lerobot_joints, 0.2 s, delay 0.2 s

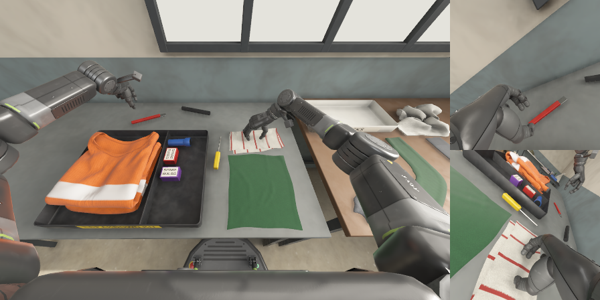R joints 71 25 -71 50 105 -72 -76, 581 -143 16, 0 0 -100, -1 100 0, 44, tips 15 17 124, 24 76 125, 6 77 125, -10 41 66, -21 39 60. L joints 90 51 -91 71 55 -54 52, 667 412 151, 14 4 -99, -93 -33 -14, 34, tips 15 -22 124, 24 -71 125, 6 -71 125, -10 -41 66, -22 -39 59. Torso joints 279. Base. Head 0 50. Camera 95 2 560, 60 0 -80, 0 -100 0
{"right_j1.pos": 70.9, "right_j2.pos": 25.2, "right_j3.pos": -70.7, "right_j4.pos": 49.8, "right_j5.pos": 104.8, "right_j6.pos": -72.1, "right_j7.pos": -75.9, "right_grip.pos": 46, "right_thumb_x.pos": 15.1, "right_thumb_y.pos": 17.1, "right_thumb_z.pos": 124.2, "right_index_x.pos": 23.6, "right_index_y.pos": 76.4, "right_index_z.pos": 125.3, "right_middle_x.pos": 6.4, "right_middle_y.pos": 76.6, "right_middle_z.pos": 125.0, "right_ring_x.pos": -9.9, "right_ring_y.pos": 40.6, "right_ring_z.pos": 65.8, "right_little_x.pos": -21.2, "right_little_y.pos": 39.0, "right_little_z.pos": 59.7, "left_j1.pos": 90.3, "left_j2.pos": 51.3, "left_j3.pos": -90.5, "left_j4.pos": 71.3, "left_j5.pos": 55.5, "left_j6.pos": -54.2, "left_j7.pos": 51.8, "left_grip.pos": 36, "left_thumb_x.pos": 15.2, "left_thumb_y.pos": -22.2, "left_thumb_z.pos": 124.1, "left_index_x.pos": 23.7, "left_index_y.pos": -71.4, "left_index_z.pos": 125.2, "left_middle_x.pos": 5.9, "left_middle_y.pos": -71.4, "left_middle_z.pos": 124.9, "left_ring_x.pos": -9.8, "left_ring_y.pos": -40.5, "left_ring_z.pos": 65.9, "left_little_x.pos": -21.7, "left_little_y.pos": -39.5, "left_little_z.pos": 59.3, "t1.pos": 278.7, "forward.pos": 0.0, "left.pos": 0.0, "turn_left.pos": 0.0, "pan.pos": 0.1, "tilt.pos": 50.1}

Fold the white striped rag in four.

{"right_j1.pos": 71.6, "right_j2.pos": 25.1, "right_j3.pos": -70.5, "right_j4.pos": 49.3, "right_j5.pos": 105.1, "right_j6.pos": -74.4, "right_j7.pos": -77.7, "right_grip.pos": 45, "right_thumb_x.pos": 15.0, "right_thumb_y.pos": 16.9, "right_thumb_z.pos": 124.4, "right_index_x.pos": 23.7, "right_index_y.pos": 76.2, "right_index_z.pos": 125.3, "right_middle_x.pos": 6.4, "right_middle_y.pos": 75.6, "right_middle_z.pos": 126.0, "right_ring_x.pos": -10.0, "right_ring_y.pos": 40.6, "right_ring_z.pos": 65.4, "right_little_x.pos": -20.9, "right_little_y.pos": 38.9, "right_little_z.pos": 59.7, "left_j1.pos": 90.3, "left_j2.pos": 51.4, "left_j3.pos": -90.5, "left_j4.pos": 71.4, "left_j5.pos": 55.5, "left_j6.pos": -54.2, "left_j7.pos": 51.8, "left_grip.pos": 36, "left_thumb_x.pos": 15.2, "left_thumb_y.pos": -21.7, "left_thumb_z.pos": 124.4, "left_index_x.pos": 23.6, "left_index_y.pos": -72.1, "left_index_z.pos": 125.2, "left_middle_x.pos": 5.9, "left_middle_y.pos": -72.0, "left_middle_z.pos": 125.0, "left_ring_x.pos": -9.9, "left_ring_y.pos": -40.4, "left_ring_z.pos": 66.1, "left_little_x.pos": -21.5, "left_little_y.pos": -39.5, "left_little_z.pos": 59.4, "t1.pos": 278.6, "forward.pos": -0.1, "left.pos": 0.2, "turn_left.pos": 0.0, "pan.pos": 0.2, "tilt.pos": 50.1}
